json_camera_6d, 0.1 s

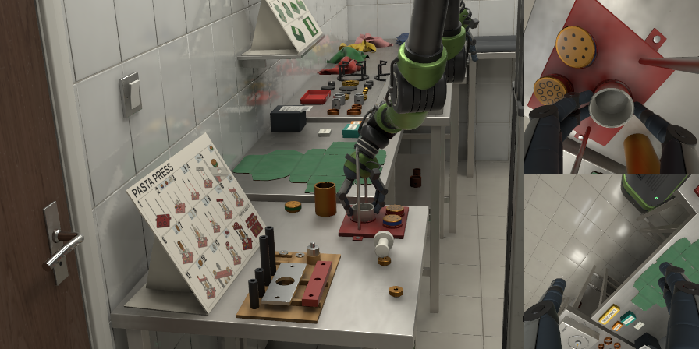R 573 -338 2174, 6 95 32, -86 21 -46, 126, tips 0 -75 146, 12 74 147, -12 74 147. L 258 87 1887, 8 95 31, -96 15 -23, 51, tips 0 35 145, 12 -33 147, -12 -32 147. Base. Camera 1522, -7 -95 -32
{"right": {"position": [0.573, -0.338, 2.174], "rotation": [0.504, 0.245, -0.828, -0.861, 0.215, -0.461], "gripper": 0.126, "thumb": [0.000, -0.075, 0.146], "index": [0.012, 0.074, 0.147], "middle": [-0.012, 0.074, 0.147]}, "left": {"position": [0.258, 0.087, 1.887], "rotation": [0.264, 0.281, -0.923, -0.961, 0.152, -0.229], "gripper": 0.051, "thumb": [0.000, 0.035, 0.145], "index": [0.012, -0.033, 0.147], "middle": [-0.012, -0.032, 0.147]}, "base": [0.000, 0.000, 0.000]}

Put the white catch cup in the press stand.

{"right": {"position": [0.573, -0.338, 2.174], "rotation": [0.504, 0.244, -0.828, -0.861, 0.216, -0.460], "gripper": 0.126, "thumb": [0.000, -0.075, 0.146], "index": [0.012, 0.074, 0.147], "middle": [-0.012, 0.074, 0.147]}, "left": {"position": [0.258, 0.087, 1.888], "rotation": [0.265, 0.282, -0.922, -0.961, 0.153, -0.229], "gripper": 0.036, "thumb": [0.000, 0.033, 0.145], "index": [0.012, -0.031, 0.147], "middle": [-0.012, -0.030, 0.147]}, "base": [0.000, 0.000, 0.000]}
